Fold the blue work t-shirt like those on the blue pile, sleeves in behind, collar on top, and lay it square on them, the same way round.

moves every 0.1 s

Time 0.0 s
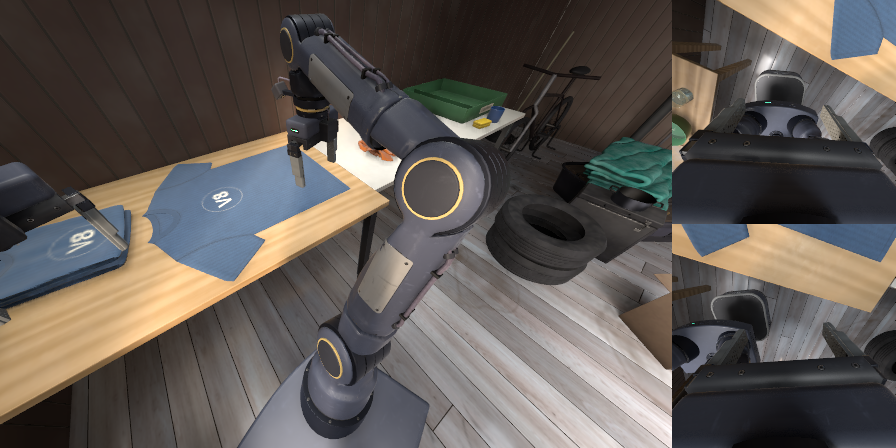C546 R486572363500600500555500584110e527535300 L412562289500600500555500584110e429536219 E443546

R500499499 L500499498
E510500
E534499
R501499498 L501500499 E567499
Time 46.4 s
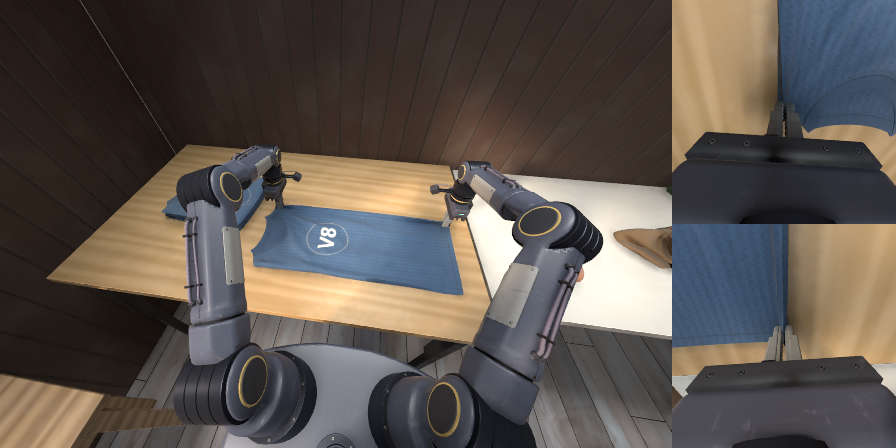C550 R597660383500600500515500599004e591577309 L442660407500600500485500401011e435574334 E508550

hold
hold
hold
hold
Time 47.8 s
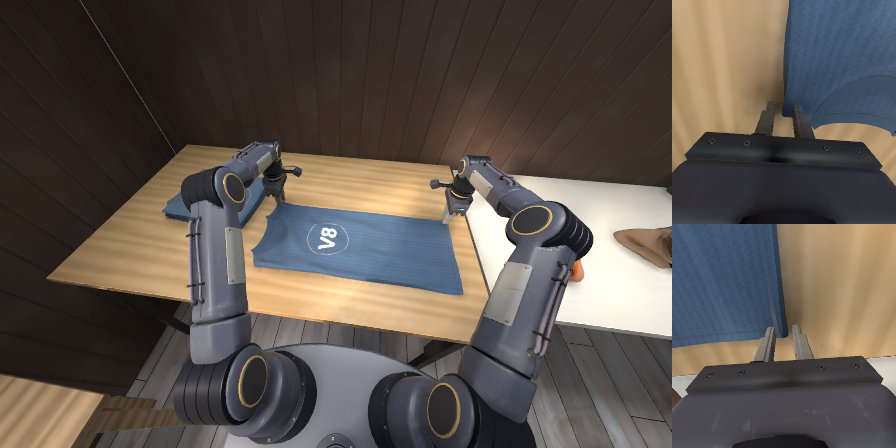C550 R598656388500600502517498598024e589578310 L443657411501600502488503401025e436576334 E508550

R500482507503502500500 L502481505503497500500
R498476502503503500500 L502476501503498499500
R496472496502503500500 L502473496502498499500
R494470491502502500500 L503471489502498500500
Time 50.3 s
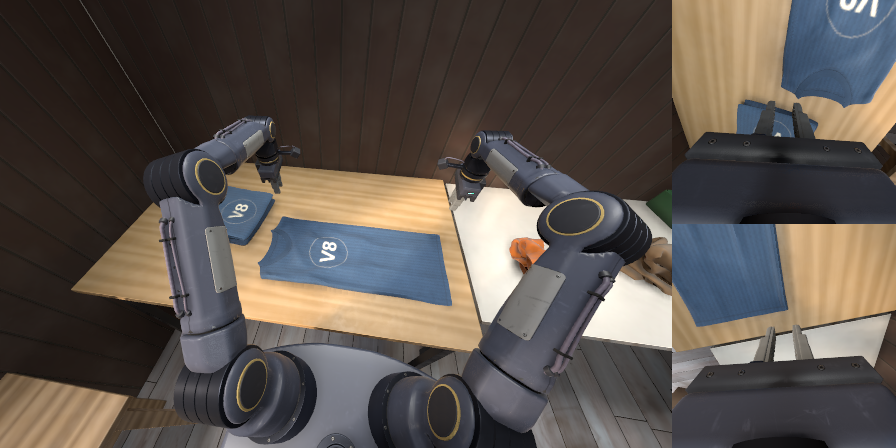C550 R594634383501600508523492597024e588564300 L445634405502600509494509401025e435560323 E508550

R500478499e500480502 L500477499e501480502
R500478499e499480502 L500478499e501480502
R499481499e500481502 L500482499e500482502
R499487499e501484502 L500488499e500485503
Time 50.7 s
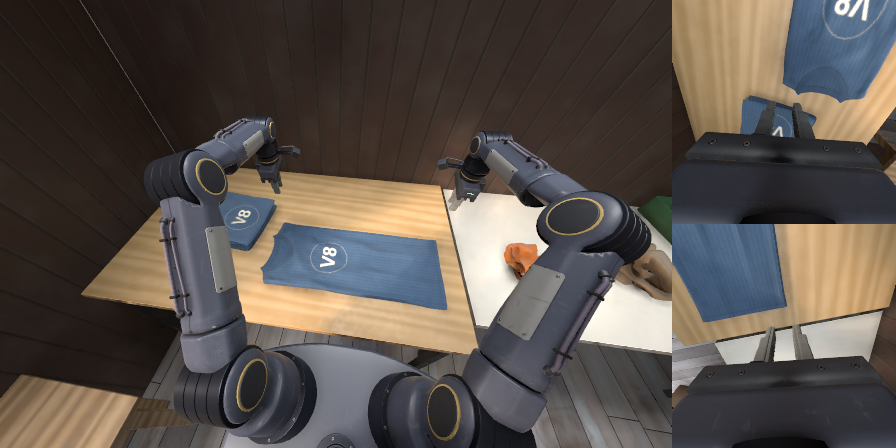C550 R594635383501600508523492597024e588564300 L445635405502600509494509401025e435560324 E508550

L500494499
hold
R500499498
hold
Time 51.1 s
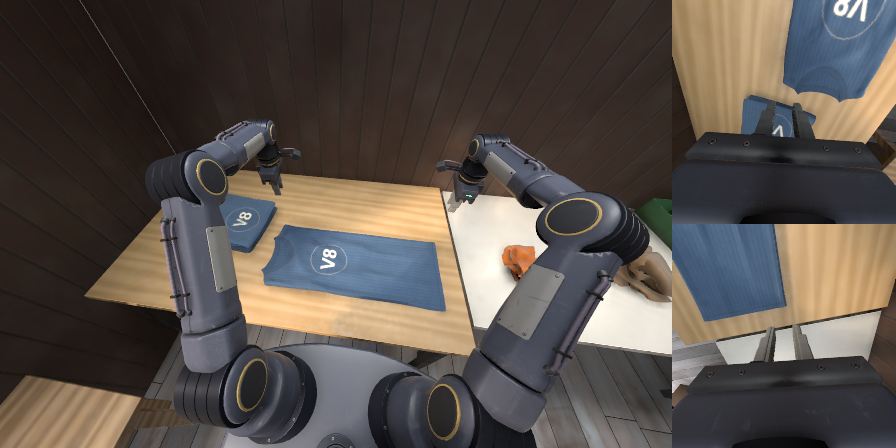C550 R594636383501600508523492597024e588564300 L445636405502600508494509401025e435560324 E508550

hold
hold
B501498505
B502496516
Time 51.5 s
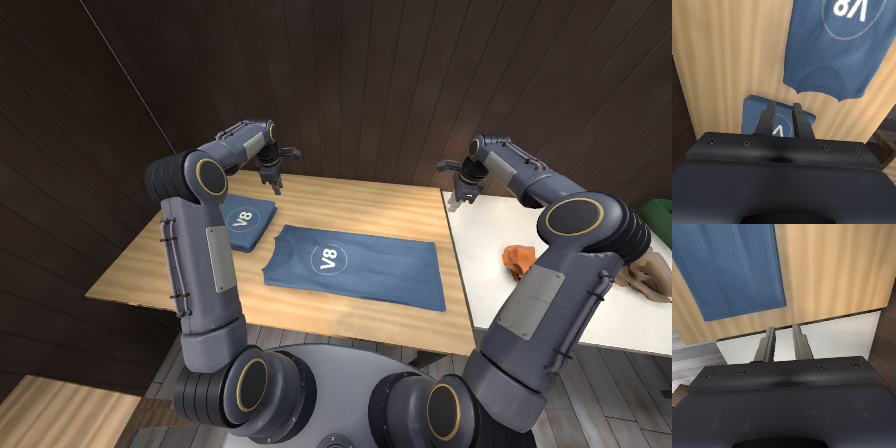C550 R594636383501600508523492597024e589564301 L445636405502600509494509401025e435560324 E508550

B502493528
B503490539
B505487548
B506485558
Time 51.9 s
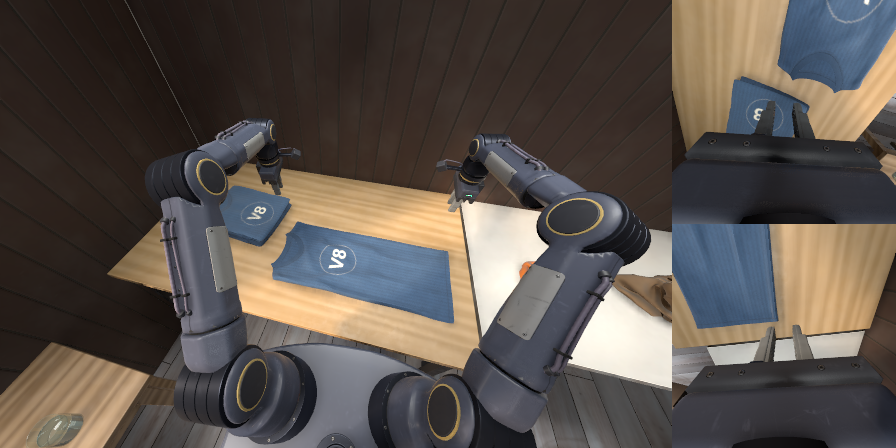C550 R594636383501600508523492597024e589564301 L445636405502600509494509401025e435560324 E508550

B507484566
R500499499 B508483569
B508481573
B508481575
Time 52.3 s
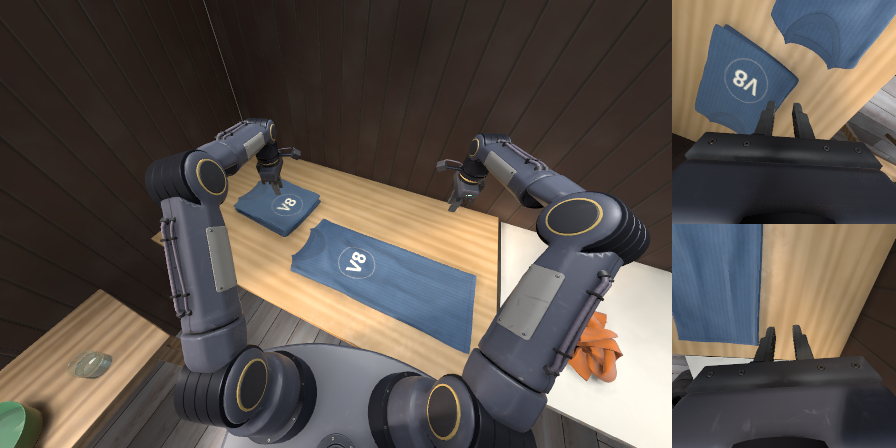C550 R594636383501600508523492597024e588564300 L445636405502600509494509401025e435560324 E508550

L500499498 B508481576
B508481574
B507483568
B506484563
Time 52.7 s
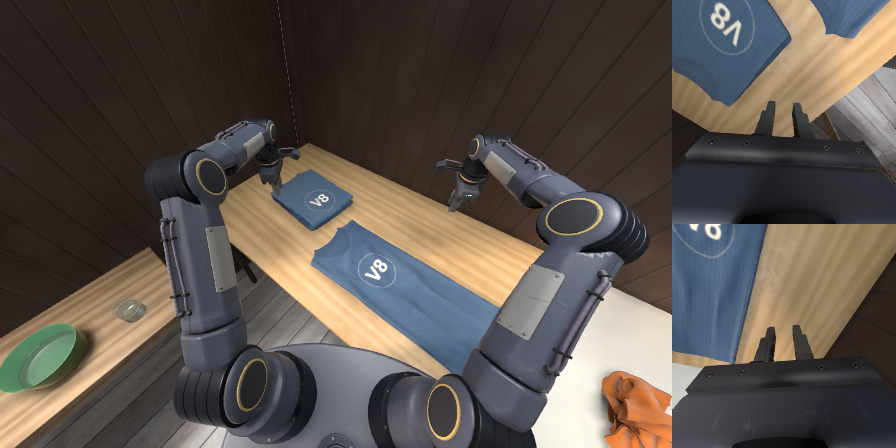C550 R594636383501600508523492597024e588564301 L445636405502600509494509401025e435560324 E508550

B506486555
B505488546
B504491536
B502494524
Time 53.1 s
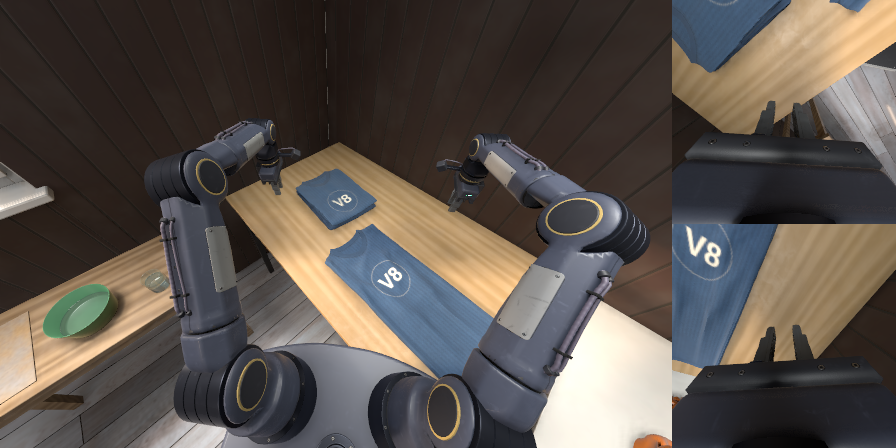C550 R594636383501600508523492597024e588564300 L445636405502600509494509401025e435560324 E508550

B501497512
hold
hold
hold
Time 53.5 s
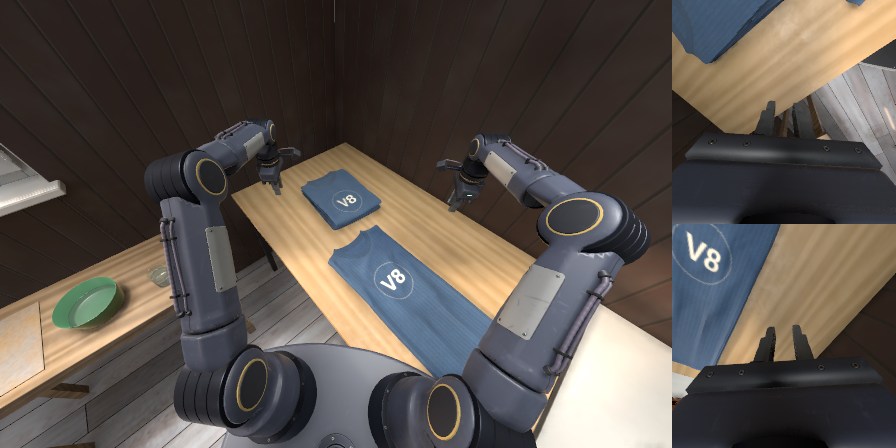C550 R594636383501600508523492597024e588564300 L445636405502600509494509401025e435560324 E508550

E489502
E465507
E434512
E412516
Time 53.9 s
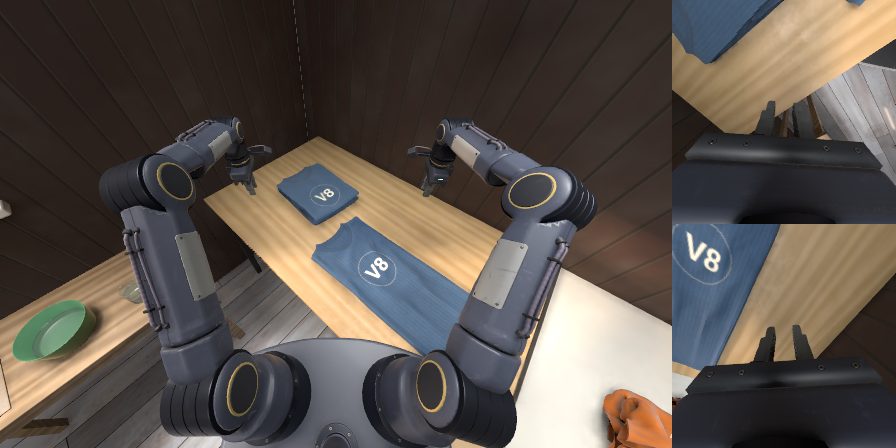C552 R566635398500600508506492599024e575563316 L416636394500600509511509401025e420559312 E498552

E407517
E425513
hold
hold
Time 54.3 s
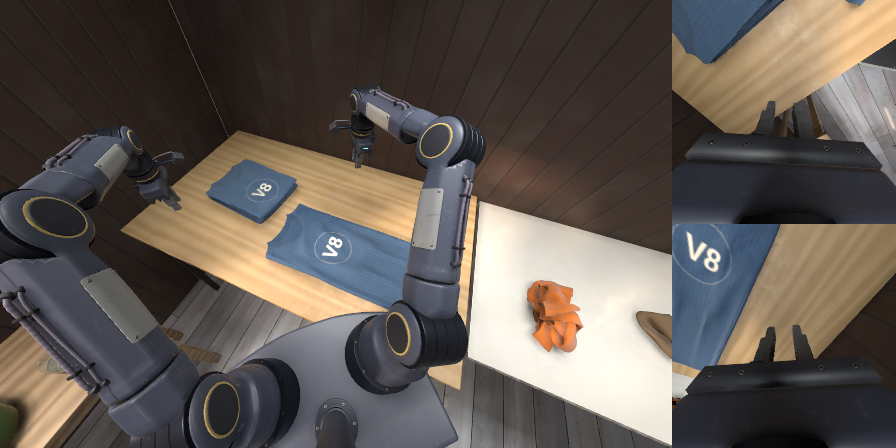C555 R514634413497600508476492597024e547563337 L371635364498600508540509409025e399559287 E481555

hold
hold
hold
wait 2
R502500496500503500540 L509500496500499500540
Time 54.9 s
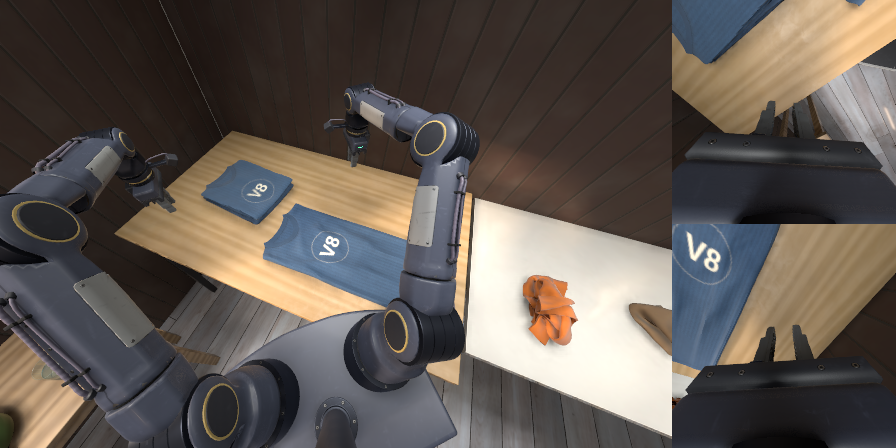C555 R512634413497600508475492596024e545563337 L369635363498600508541509409025e399558286 E480555

R503500494500505500540 L517501494500498500540
R504501493500507500540 L523501493500498500540
R504502492500508500540 L525502492500498500538
R505502491500508501531 L529503491500497500500
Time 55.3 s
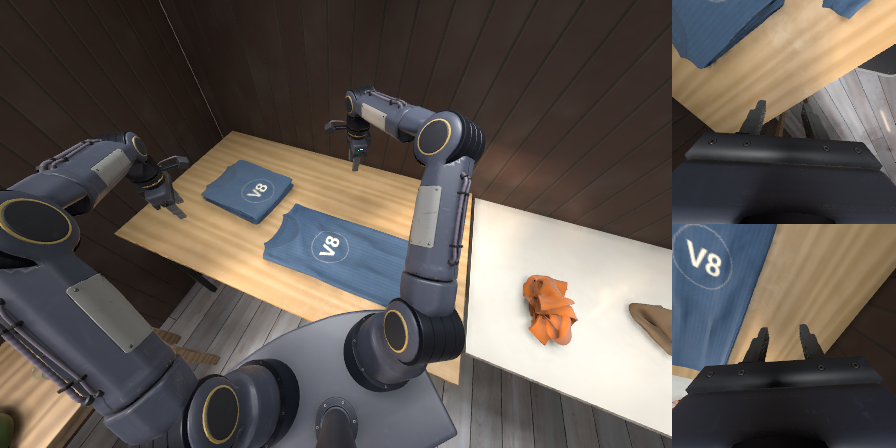C555 R513635410498600508485492598051e546560336 L378636360497600508544509411059e402554283 E480555

R505501491500509501500 L531503491500496499500
R506502490499511500500 L534504490500496499500
R506503489499512500500 L535505489499496500500
R506504488500512500500 L538505489499496500500
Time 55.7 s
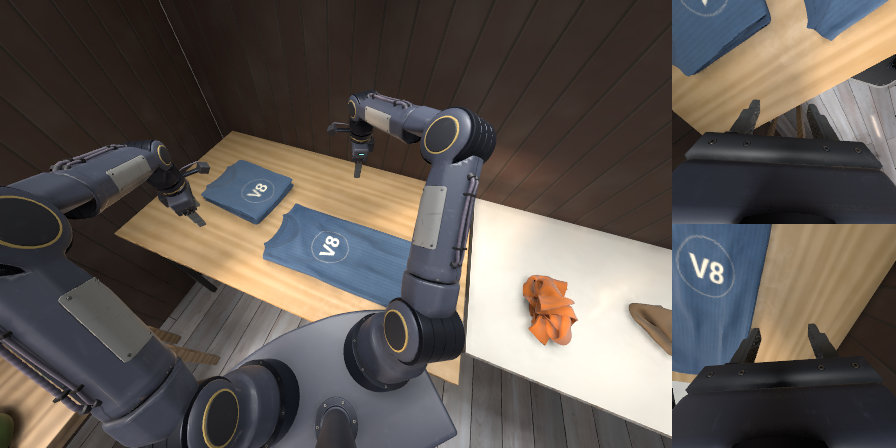C555 R515637406498600507501493600068e548557333 L393638356497600508549508413068e407548280 E480555

R506504488500513501500 L540505488500496499500
R506505487499514501500 L542506487500495499500
R506506487499515500500 L542507487499495499500
R506506488500515500500 L543508488499495499500
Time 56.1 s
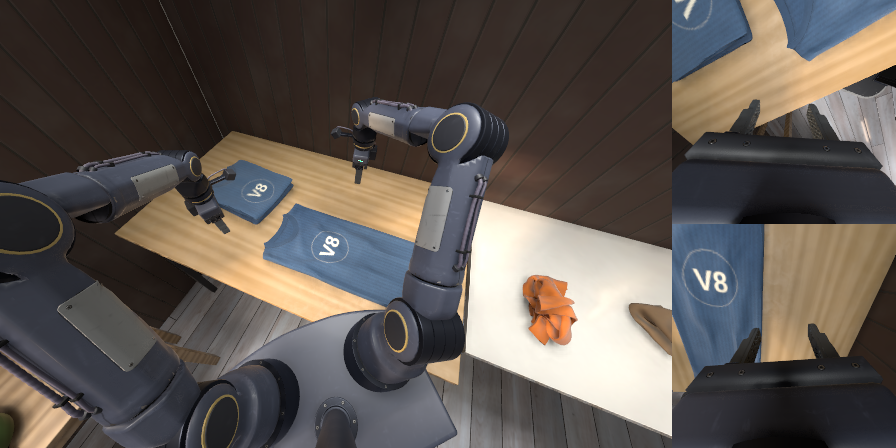C555 R518639401499600507522493597068e549554330 L411641351497600507556507417068e413544278 E480555

R506507487500516501500 L545508487499495500500
R506507486499517501500 L545509487500495500500
R506508486499517500500 L545509487500494499500
R505509487499517500500 L544510487499494499500
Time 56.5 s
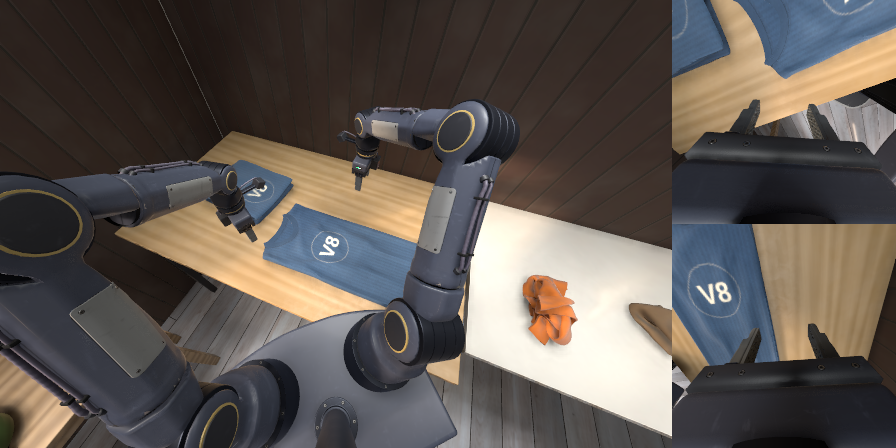C555 R520643396500600506546494589068e550552327 L431645346497600506563506422068e421542278 E480555

R505509487500517501500 L543511487499494499500
R505510486500518501500 L544512487499494499500
R505511486499518501500 L543512488499494499500
R504512487499519501500 L542513488500494499500
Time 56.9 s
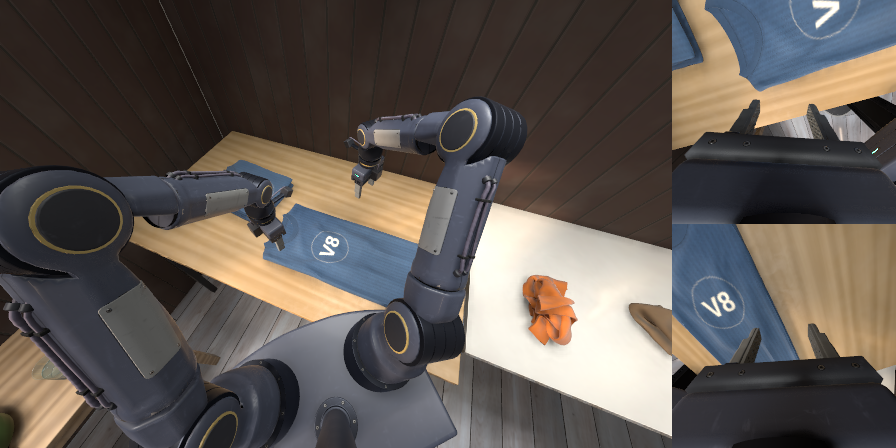C555 R523648390500600505569496573068e549550325 L450651340498600504570505428068e431542281 E480555

R504513488499519500500 L539512489500494499500
R503513487499519500500 L539513488499493499500
R503513488500518501500 L537513489499493499500
R503514488500518501500 L535514490500494499500
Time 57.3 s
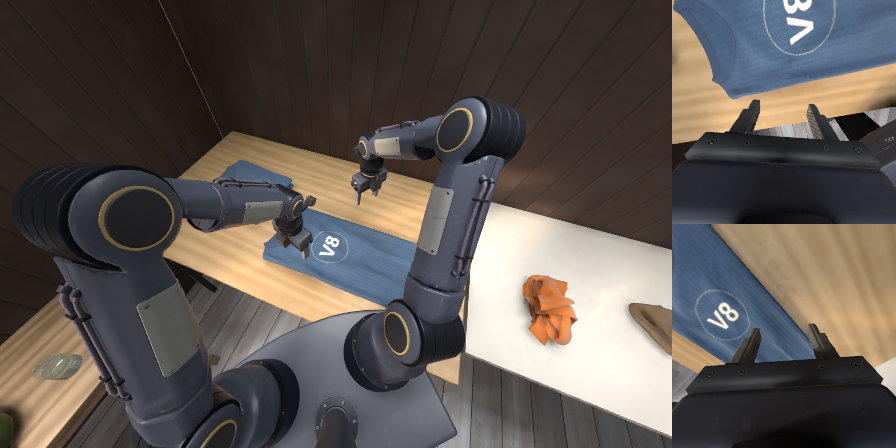C555 R524654385501600504587497550068e548549324 L468657336498600503577503436068e442543285 E480555

R502514489499517500500 L533514491500494499500
R501515490499517500500 L531514491500494499500
R502515490499518501500 L530514491500494499500
R501515490499517501500 L528514492499495499500
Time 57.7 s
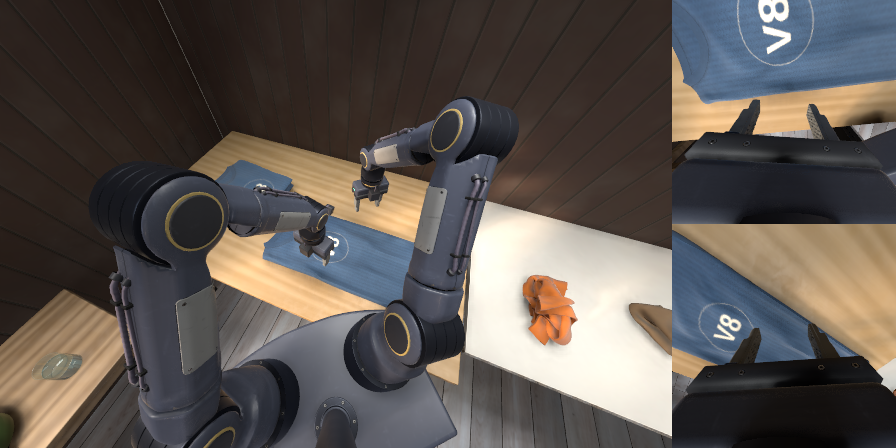C555 R525661381501600502597499524068e546550326 L482663332499600503583503444068e453546287 E480555

R501514491500516500500 L525513493499495500500
R500515492500516500500 L523514493500495499500e524509503
R500514492500515500500 L521513493500495499500e522509502
R500514492499514500500 L520513493500495499500e518510504
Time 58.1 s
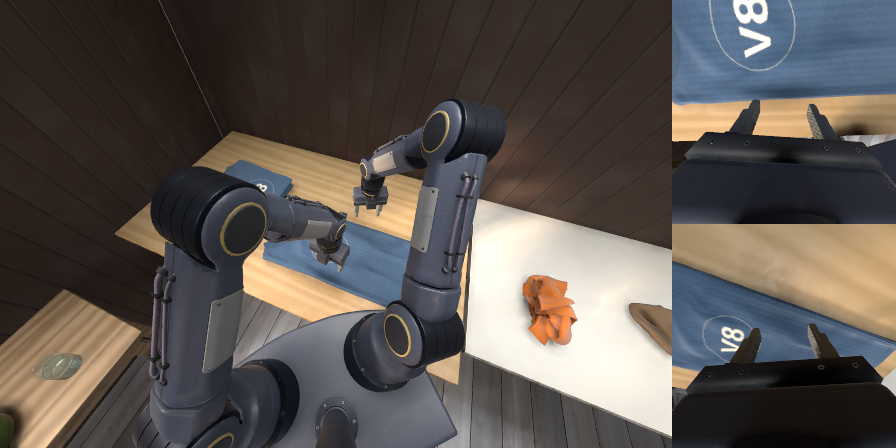C555 R526668378501600502600499500068e543551328 L492669329499600501587502450068e463550289 E480555

R499513493500513501500 L518512495500495499500
R499513494500513501500 L516512496500496500500
R499512494500512500500 L514511495500496500500
R500511495500511500500 L512510495499496499500
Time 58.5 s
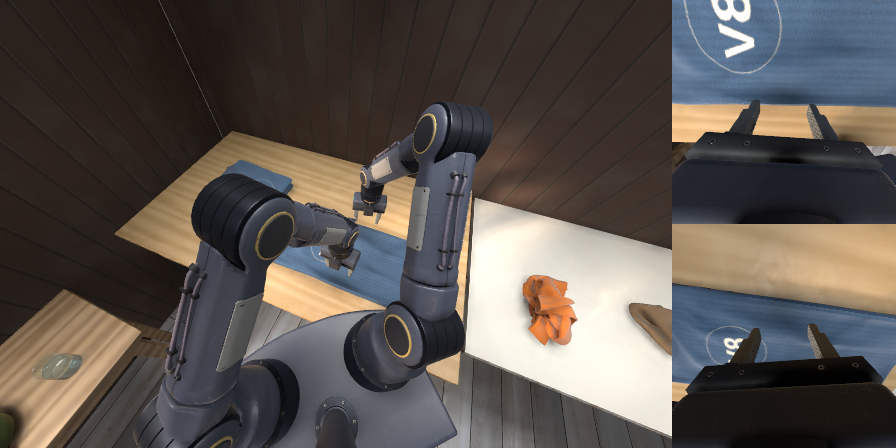C555 R525674376501600501598499481068e541553330 L499675328499600501590501456068e470554290 E480555

R499510495500510500500 L511509496500497499500
R499510495499509501500 L510509497500497500500
R499509496500508501500 L509508497500497500500
R500507497500507500500 L507506498500498499500
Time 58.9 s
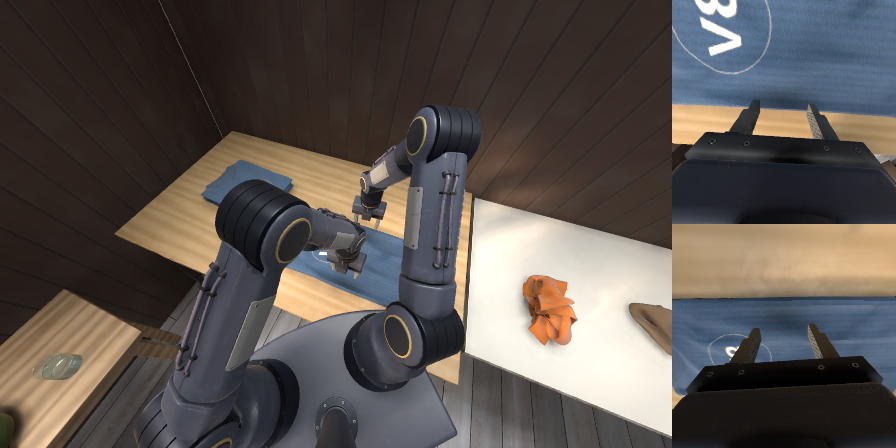C555 R525679374500600500594500467068e539555332 L504679327499600500592501461068e474558291 E480555

R499506497500505500500 L505505497500498499500
R499503498500503500500 L502503498
hold
hold
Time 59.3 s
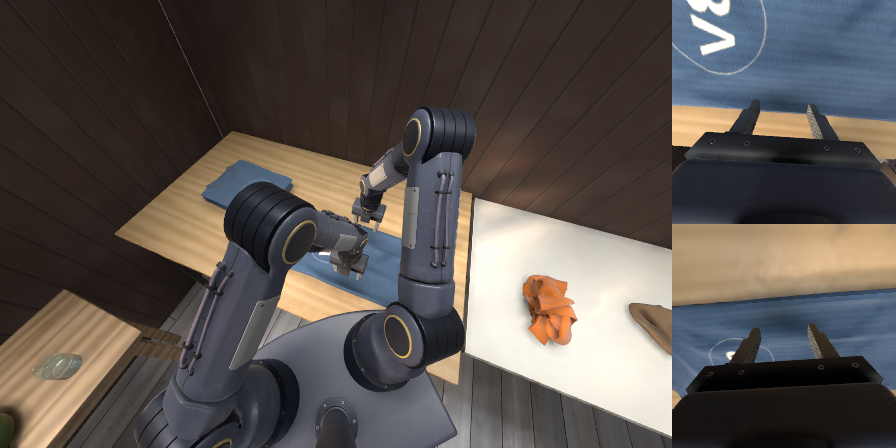C555 R525681374500600500592500462068e538556333 L506681326500600500593500462068e476559291 E480555

hold
hold
R499499499
R498499499 L499499498
hold
L499499499
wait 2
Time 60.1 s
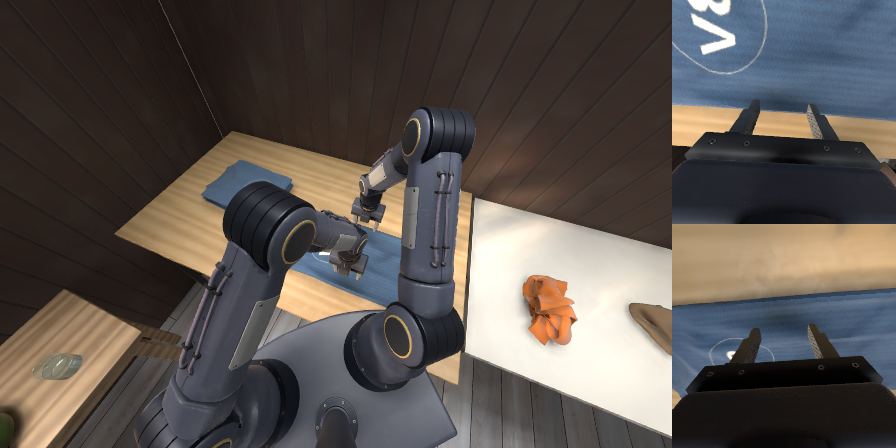C555 R525681374500600500593500462068e538556333 L505681326500600500593500462068e475559291 E480555

R499507498 L499507499
R499515498 L500515499
R500519499 L500520499
R501519499 L501520499
